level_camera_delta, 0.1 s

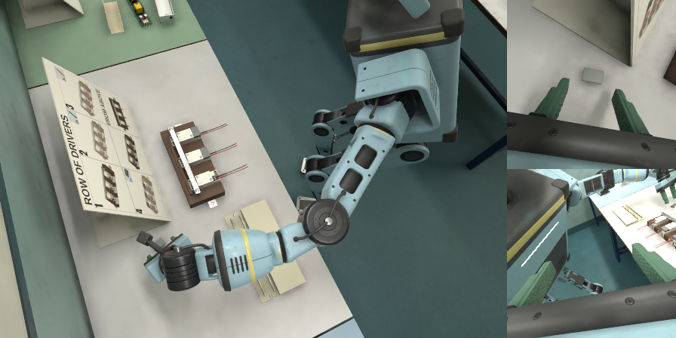R 152 657 900, 27 35 -89, -96 10 -26, 110. L -147 964 222, -33 86 38, 74 -1 67, 62. Base. Camera 1005, 8 90 43, 100 -9 0

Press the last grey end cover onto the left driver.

R500500500 L488504514500500500500 B500500500
